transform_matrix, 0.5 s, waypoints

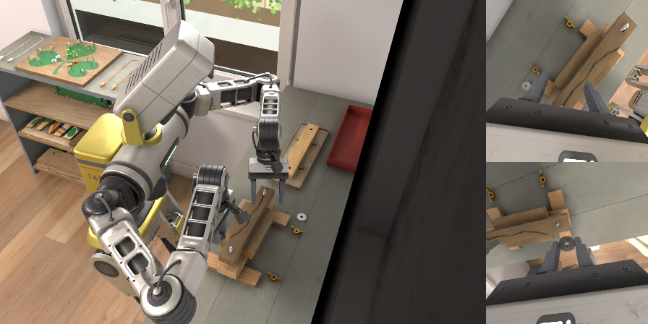R 280 -113 192, 3 2 -100, -15 -99 -3, 29. L 362 75 147, 11 -37 -92, -96 -28 0, 67. Base. Camera 532 -759 1115, -20 69 -69, 96 28 0
right matrix: 0.988 -0.152 0.032 0.280 -0.152 -0.988 0.023 -0.113 0.028 -0.027 -0.999 0.192; gripper: 0.029
left matrix: 0.256 -0.960 0.110 0.362 -0.884 -0.279 -0.375 0.075 0.390 -0.001 -0.921 0.147; gripper: 0.067
base: 0.000 0.000 0.000

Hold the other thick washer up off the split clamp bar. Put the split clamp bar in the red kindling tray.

right matrix: 0.988 -0.152 0.031 0.280 -0.152 -0.988 0.023 -0.113 0.028 -0.027 -0.999 0.191; gripper: 0.000
left matrix: -0.129 -0.988 -0.083 0.326 -0.839 0.153 -0.522 0.051 0.529 0.002 -0.849 0.149; gripper: 0.071
